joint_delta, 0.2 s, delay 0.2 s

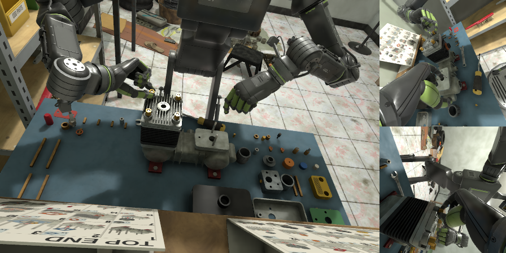R joints 58 47 -59 78 132 -110 -165, 398 -184 219, -8 84 -54, -100 -7 5, 0, tips 15 41 122, 16 62 124, 7 44 69, -10 40 61, -21 40 55. L joints 40 40 -46 124 67 -77 -8, 372 73 181, -1 0 -100, -31 95 0, 39, tips 15 -10 124, 15 -84 125, 7 -43 74, -10 -40 66, -21 -39 60. Torso joints 453. Base. Camera 891 -155 662, -66 13 -74, -1 98 18

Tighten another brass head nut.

R439583538601526635560500t510547462i514445455m500500496r500501497l500501497 L499501500502499500501500t500501501i500500500m500500499r500500499l500500500 B500500500
